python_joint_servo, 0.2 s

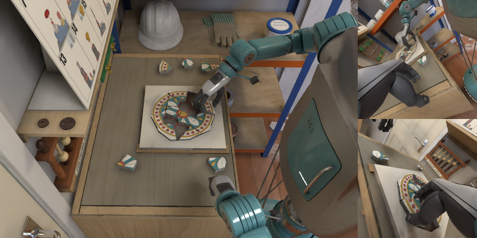R joints -23 48 11 135 50 -56 -2, 349 -289 48, 12 7 -99, 87 47 14, 44, tips 15 16 125, 22 74 125, 4 75 125. L joints 50 45 -59 126 69 -68 -10, 349 82 87, 0 0 -100, -19 98 0, 50, tips 15 -14 125, 21 -79 126, 4 -79 125. Torso joints 362. Base. Camera 479 389 842, -3 -62 -79, -100 3 1
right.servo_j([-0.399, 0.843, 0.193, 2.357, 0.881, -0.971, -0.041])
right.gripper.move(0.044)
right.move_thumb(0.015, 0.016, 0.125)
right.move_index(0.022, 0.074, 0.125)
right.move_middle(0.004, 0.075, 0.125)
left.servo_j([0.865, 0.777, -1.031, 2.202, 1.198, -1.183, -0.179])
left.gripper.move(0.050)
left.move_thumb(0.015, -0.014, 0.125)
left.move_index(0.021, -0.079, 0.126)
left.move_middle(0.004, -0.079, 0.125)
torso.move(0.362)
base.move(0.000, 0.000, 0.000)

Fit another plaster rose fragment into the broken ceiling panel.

right.servo_j([-0.398, 0.844, 0.193, 2.357, 0.884, -0.973, -0.039])
right.gripper.move(0.029)
right.move_thumb(0.016, 0.022, 0.124)
right.move_index(0.021, 0.070, 0.124)
right.move_middle(0.005, 0.072, 0.124)
left.move_index(0.021, -0.080, 0.126)
